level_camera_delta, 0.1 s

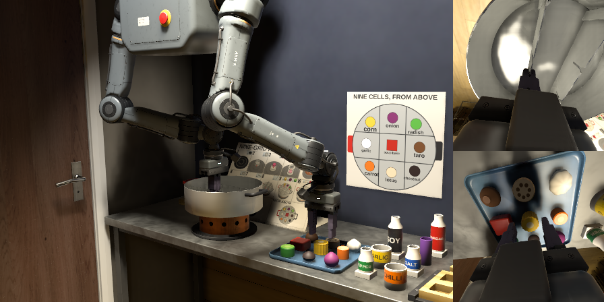R 275 472 1462, 0 100 0, 78 0 -63, 54. L -50 398 1676, 0 100 0, 67 0 74, 1. Base. Camera 540, 0 15 99, 100 3 0

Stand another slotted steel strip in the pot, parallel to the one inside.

R500500500 L500500500500500500516
